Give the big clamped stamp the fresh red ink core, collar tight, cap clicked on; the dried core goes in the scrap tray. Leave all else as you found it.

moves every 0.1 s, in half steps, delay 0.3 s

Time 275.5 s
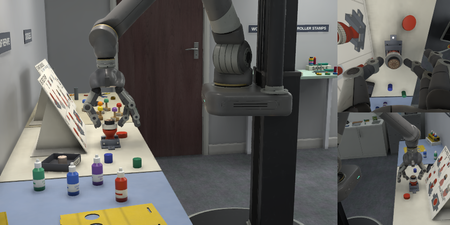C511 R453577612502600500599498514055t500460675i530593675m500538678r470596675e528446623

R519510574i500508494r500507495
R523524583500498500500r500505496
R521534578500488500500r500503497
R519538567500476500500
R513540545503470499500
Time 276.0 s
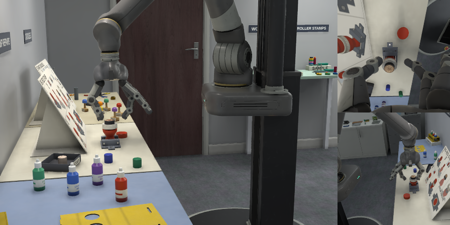C511 R456574623502600500599498514058t500458676i530622659m500539678r470621659e531442630

R508536526503466499500r500503497
R503524511500468500500r500503497
R501512505500472500500r500503497
R502504501500484500500r500506495
Rr500507494
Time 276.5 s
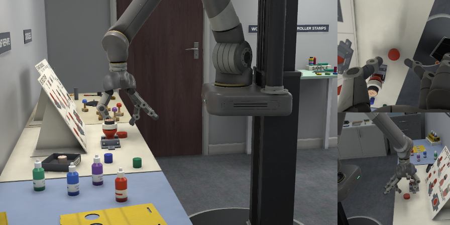C511 R460584638502600501593498536058t500458676i530624657m500539678r470619662e526443634

hold
hold
R498512499
R498524499
R498528499
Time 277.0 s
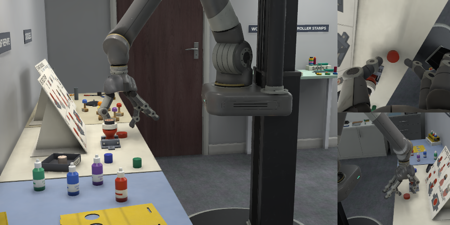C511 R460585639502600501587498548058t500458676i530624657m500539678r470623659e525443635

R500524500
R500518500
R500510500
hold
hold
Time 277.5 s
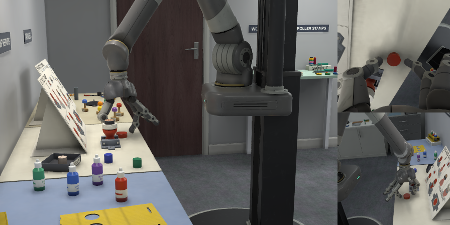C511 R460590638502600501588498548058t500458676i530624657m500539678r470625657e521445632

R500502500t500509500m500492500
R500502500500498500500t500512500m500488500
Rt500512500m500488500
R502502501501498498500t500513500m500489500
Rt500504499m500496499r500499500
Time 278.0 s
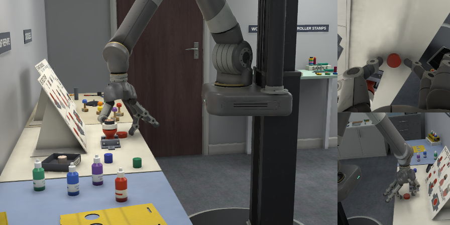C511 R460592638502600501587498548052t500461676i530624657m500536678r470625657e520446632

R502500501501498498500t500506498i500497503m500491497r500497503
R502492501t500509496i500493506m500484494r500493506
R500480500t500510497i500491508r500492507
R499462497500494500500t500511497i500492506m500483495r500491507
R500446493500490500500i500492506r500492506
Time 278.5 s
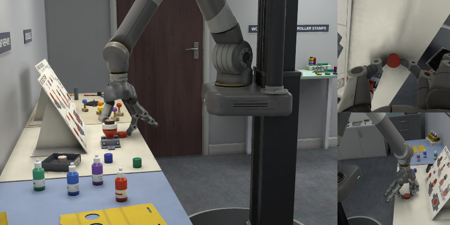C511 R460592638502600501587498550036t500469676i530623659m500528678r470621660e520446632

R495430481500486500500i500493505r500494504
R489424463500484500500m500484495
R483434439501484498500
R479450422501482498500
R478468420500482500500
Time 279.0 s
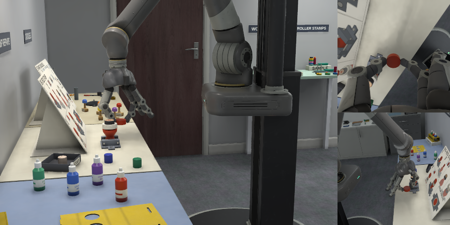C511 R459578635501600501582498557034t500469676i530608671m500527678r470607671e528441636

R480484428500484500500
R486498445500486500500
R489508463500488500500
R496510484
R498510496498498499500
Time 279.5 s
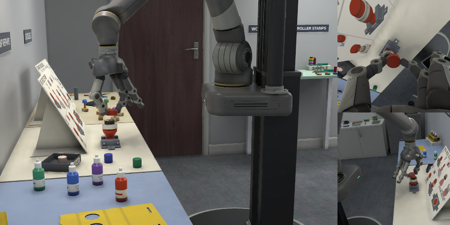C511 R454568616502600502572497570034t500469676i530606672m500527678r470604673e532441633

hold
hold
R503498499499500502500
hold
R500500500
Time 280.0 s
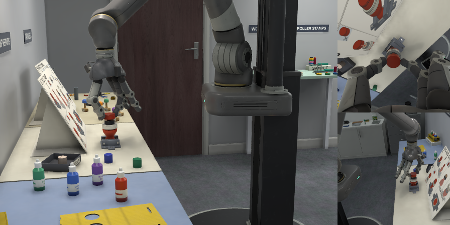C511 R453570612502600502569497573034t500469676i530606672m500527678r470604673e529443630

hold
hold
R500502500
R499506502
R501510503
R502512501
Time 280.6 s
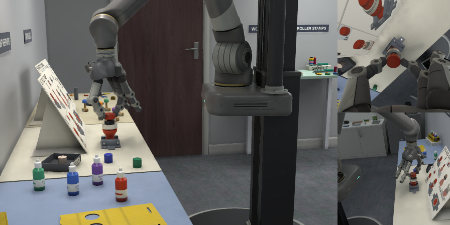C511 R453570612501600502569498573034t500469676i530606672m500527678r470604673e530442631

R500512500
R500512500
R500510500
R500506500
hold
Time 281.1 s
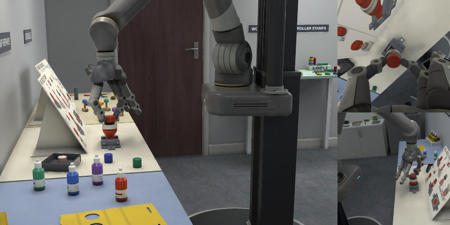C511 R453572613501600502569498573034t500469676i530606672m500527678r470604673e528443629

hold
Rt500508498i500501499m500488497r500503498
R500500500500498500500t500503499i500501500m500496499r500501499
Rt500499500i500501500m500501500r500501500
R500498500t500498500m500502500
R500492500t500496500m500503500
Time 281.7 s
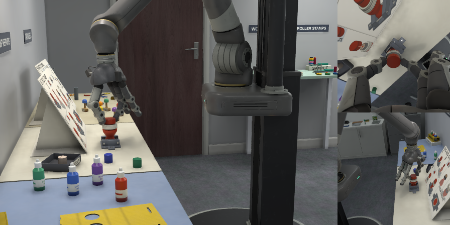C511 R453574612501600502568498573035t500469676i530605672m500527678r470604673e528444629

R502484501t500496500m500503500r500501499
R502476504t500496500i500503498m500503500r500502499
R505474508t500498500i500508494m500503500r500511492
R516478516i500514490r500513491
R526488527t500499500i500511492r500512490
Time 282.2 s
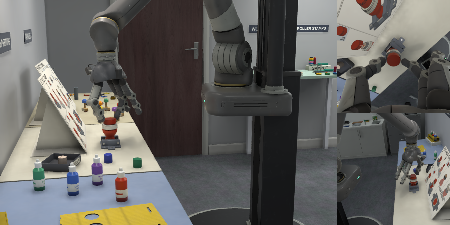C511 R453571613502600502568498573043t500465676i530605672m500532678r470604673e529443630

R525496529i500509493m500501500r500509493
R521504524i500505496
R513510513i500505496r500505496
R506514506r500505496
R502514501i500505496r500505496
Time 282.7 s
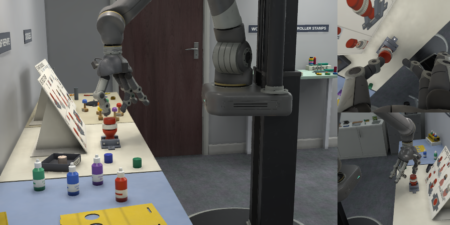C511 R458568618501600501568498573047t500464676i530615665m500534678r470615665e534439636

R500514500i500505495r500505496
R502516501i500505495r500505495
R502520501t500499501
R502524501r500504496
R502526504t500497502r500503497
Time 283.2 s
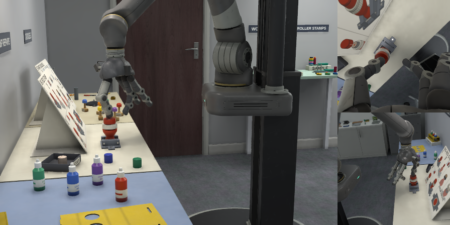C511 R459570619501600501568499573046t500465675i530620661m500534678r470621660e534439636

R502528504r500503497
R502530504t500496503
Rt500495503r500503497
Rt500494504r500503497
Rt500493504r500506494
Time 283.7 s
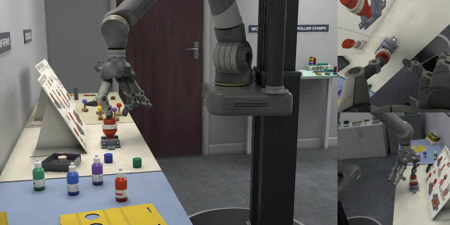C511 R459571619499600499568502574045t500466674i530620661m500534678r470619662e534439637

hold
R504528505t500487504m500504500
R504518505t500476503m500513500
R502504504t500474502
R500488500t500473501
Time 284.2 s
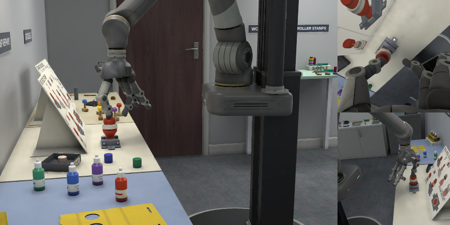C511 R459571619498600498568503574045t500466675i530620661m500534678r470618662e534439637

R499468497t500479500
R506448494t500498499
R511440493t500509499
R511446490t500512499
R510456492
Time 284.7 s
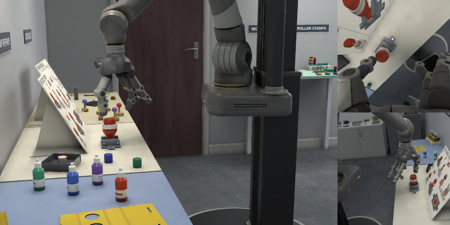C511 R460565619501600501568499573085t500439677i530620661m500547678r470619662e536438638

R506468494
R505478496
R503490499
R500498500t500501500
hold
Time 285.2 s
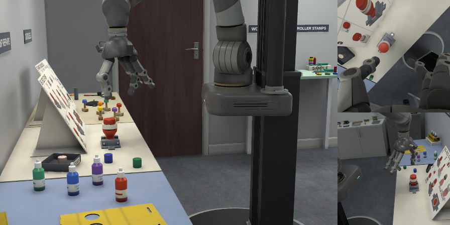C511 R462553617501600502568498573074t500450676i530620661m500547678r470619662e542435645

hold
hold
hold
R500500500
hold
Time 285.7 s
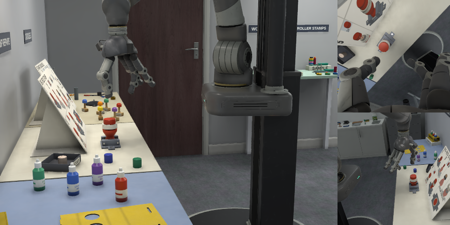C511 R462552617501600502568498573073t500450676i530620661m500547678r470619662e543435645

hold
hold
hold
hold
hold
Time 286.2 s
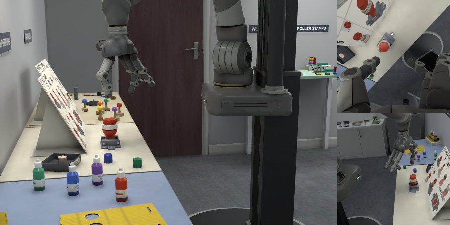C511 R462552617501600502568498573073t500450676i530620661m500547678r470619662e543435645

done
